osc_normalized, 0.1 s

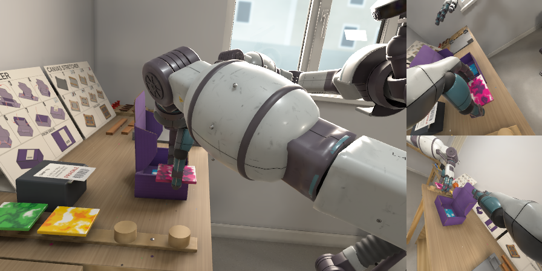R 670 -253 1037, 27 31 -91, 59 70 41, 35, tips 73 128 92, 38 178 119, 6 190 125. L 704 186 953, 1 1 -100, -6 100 0, 82, tips 21 -4 154, 29 -106 154, 5 -106 154. Base. Camera 670 817 1227, -2 -96 -28, -99 0 10

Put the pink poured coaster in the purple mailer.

[0.000, 0.000, 0.000, 0.000, 0.000, 0.000, 0.40, 0.000, 0.000, 0.000, 0.000, 0.000, 0.000, 0.000, 0.000, 0.000, 0.007, -0.141, -0.002, 0.000, 0.000, 0.000, -0.13, 0.000, 0.000, 0.000, 0.000, 0.000, 0.000, 0.000, 0.000, 0.000, 0.000, 0.000, 0.000]
